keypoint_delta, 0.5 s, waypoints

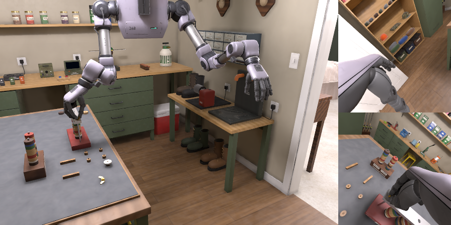R -413 412 1026, 1 100 0, -83 1 -55, 4, tips 15 35 124, 21 50 124, 5 57 125, -11 40 59, -27 38 54. L 380 330 1082, 0 100 0, -22 0 98, 96, tips 15 12 123, 26 -105 124, 5 -106 125, -16 -106 122, -40 -102 103. Base. Camera 584, 0 36 93, 100 0 0

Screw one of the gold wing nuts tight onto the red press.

R501490500500501505497501495t501499500i500501500m500501500r500500501l500499500 L500500500499500500499501500 B500500500
